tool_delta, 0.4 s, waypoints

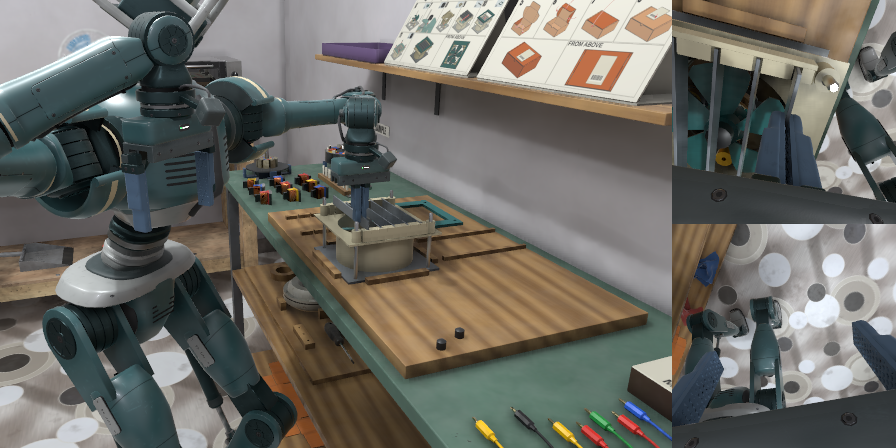R -206 233 734, 0 100 0, -45 0 -89, 110. L 50 383 1162, 0 100 0, -93 0 -37, 2. Base. Camera 1333, 0 33 95, 100 -1 0

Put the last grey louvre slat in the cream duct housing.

L501500510500500500498 B500500500
